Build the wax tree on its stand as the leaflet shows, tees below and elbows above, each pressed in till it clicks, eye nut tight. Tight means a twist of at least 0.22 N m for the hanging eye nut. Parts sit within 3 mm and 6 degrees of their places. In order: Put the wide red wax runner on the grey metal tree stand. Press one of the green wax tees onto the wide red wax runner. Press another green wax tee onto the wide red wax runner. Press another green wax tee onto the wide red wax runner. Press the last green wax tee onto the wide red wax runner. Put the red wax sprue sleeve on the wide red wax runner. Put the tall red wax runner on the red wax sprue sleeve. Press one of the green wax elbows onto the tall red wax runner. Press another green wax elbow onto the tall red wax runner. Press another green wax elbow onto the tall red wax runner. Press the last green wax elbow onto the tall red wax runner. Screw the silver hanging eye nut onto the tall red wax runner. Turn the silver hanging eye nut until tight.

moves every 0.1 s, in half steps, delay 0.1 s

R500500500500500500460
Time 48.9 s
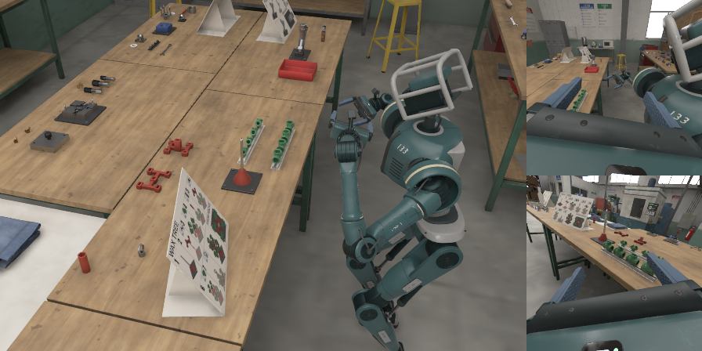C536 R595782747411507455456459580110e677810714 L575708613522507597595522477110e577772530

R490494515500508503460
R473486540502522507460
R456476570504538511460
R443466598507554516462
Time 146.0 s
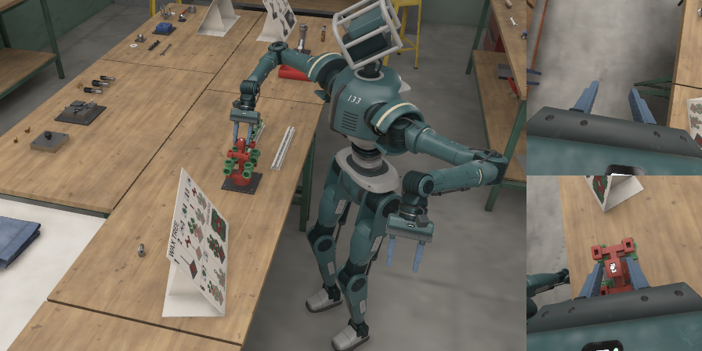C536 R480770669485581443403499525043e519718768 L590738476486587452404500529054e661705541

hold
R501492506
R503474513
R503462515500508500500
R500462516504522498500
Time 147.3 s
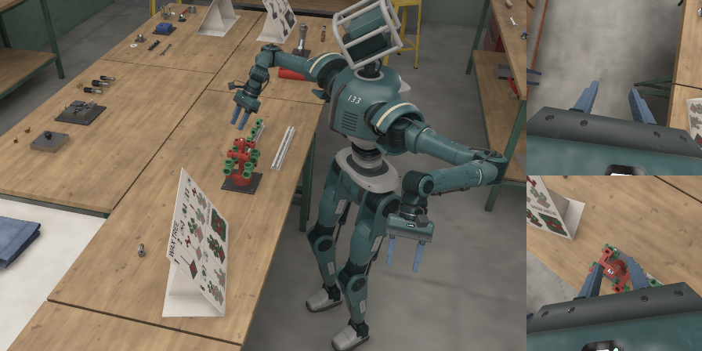C536 R475752672460587472445501583044e510718761 L590738476486587452404500529054e661704541

R494490498504524498500
hold
hold
hold
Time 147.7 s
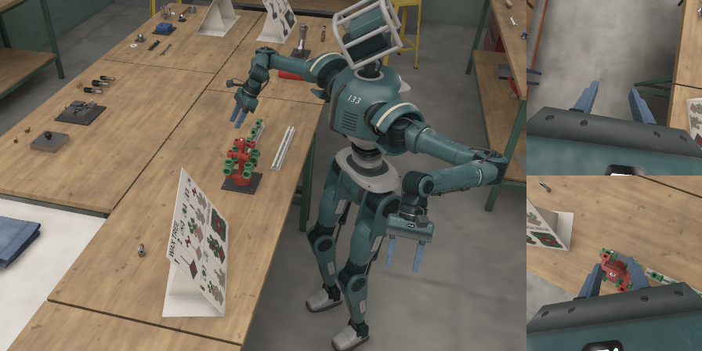C536 R474749672457588483463500593044e504718754 L590738476486587452404500529054e661704541

hold
R500500500
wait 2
B500501497
B501505490
B503511480
B504517469
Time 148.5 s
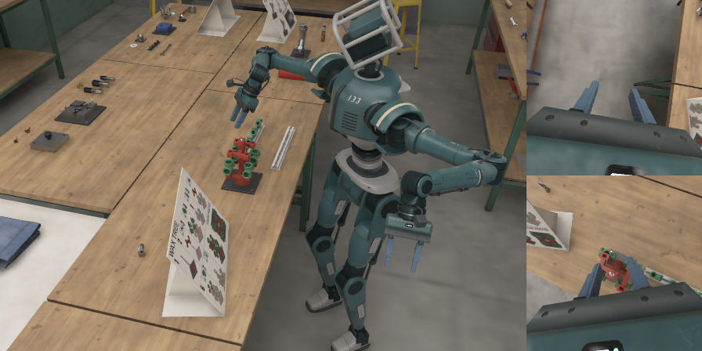C536 R474749673456588483464500593044e506718755 L588737475485587452405500530054e659704539

B505522459
B507526450
B508529443
B509531438
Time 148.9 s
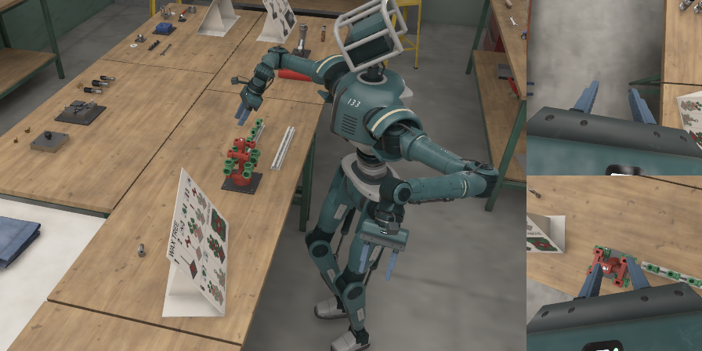C536 R478749677455588487473500596044e519718756 L571738469480587454408500539054e646704524

B510534434
B510535432
B510535432
B510534433
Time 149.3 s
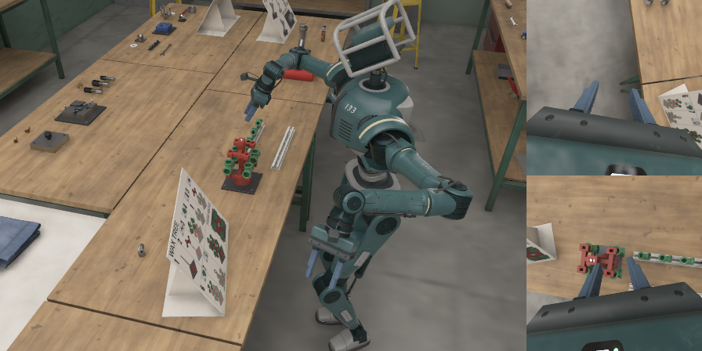C536 R486749687453588498495500600044e542718755 L532738463471587460419500558054e620704502

B509532437
B508529441
B507526448
B506522457
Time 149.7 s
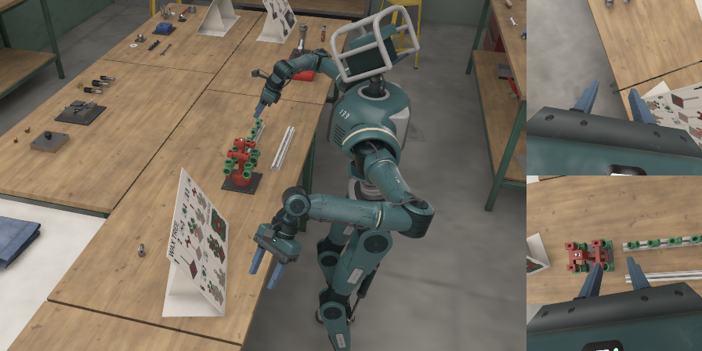C536 R495749693454588506512500599044e564718750 L501738465464587465430500572054e591704486

B505518466
B503512476
B501507487
hold
